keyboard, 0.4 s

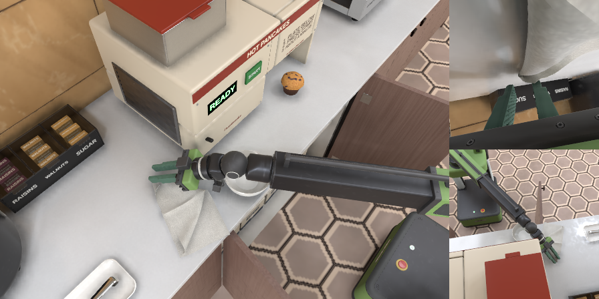R -196 920 516, -89 43 13, -14 0 -99, 28. Camera 953, 1 84 55, 100 -1 0

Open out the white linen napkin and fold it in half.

> d44 r25 s43 i1 e3 j6 z53
